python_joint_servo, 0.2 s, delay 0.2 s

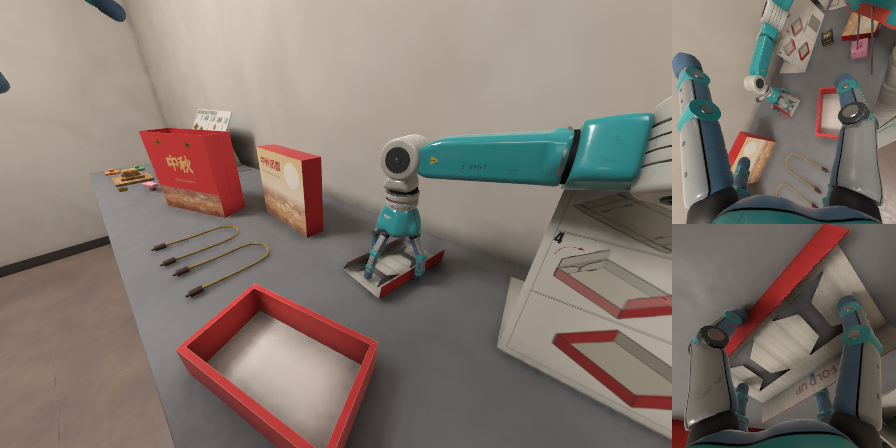R joints 57 28 -60 65 -116 85 16, 522 -188 18, -5 -2 -100, -89 -46 5, 99, tips 0 -58 125, 75 0 122, 0 55 125, -76 0 122. L joints 50 51 -11 107 -67 86 -114, 419 165 403, -2 -84 -55, -99 -4 10, 126, tips 0 73 123, 95 0 110, 0 -73 123, -96 0 109. Torso joints 558. Base. Head -8 29. Camera 166 -12 318, 86 -12 -49, -14 -99 0
right.servo_j([0.996, 0.488, -1.042, 1.127, -2.018, 1.485, 0.273])
right.gripper.move(0.099)
right.move_thumb(0.000, -0.058, 0.125)
right.move_index(0.075, 0.000, 0.122)
right.move_middle(0.000, 0.055, 0.125)
right.move_ring(-0.076, 0.000, 0.122)
left.servo_j([0.871, 0.882, -0.194, 1.870, -1.171, 1.501, -1.992])
left.gripper.move(0.126)
left.move_thumb(0.000, 0.073, 0.123)
left.move_index(0.095, 0.000, 0.110)
left.move_middle(0.000, -0.073, 0.123)
left.move_ring(-0.096, 0.000, 0.109)
torso.move(0.558)
base.move(0.000, 0.000, 0.000)
head.move(-0.138, 0.511)

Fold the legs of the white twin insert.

right.servo_j([0.993, 0.489, -1.040, 1.128, -2.022, 1.470, 0.271])
right.gripper.move(0.079)
right.move_thumb(0.000, -0.050, 0.125)
right.move_middle(0.000, 0.046, 0.125)
right.move_ring(-0.076, 0.000, 0.121)
left.servo_j([0.871, 0.881, -0.195, 1.870, -1.172, 1.501, -1.992])
left.move_index(0.097, 0.000, 0.108)
left.move_ring(-0.097, 0.000, 0.108)
base.move(0.000, 0.000, 0.001)
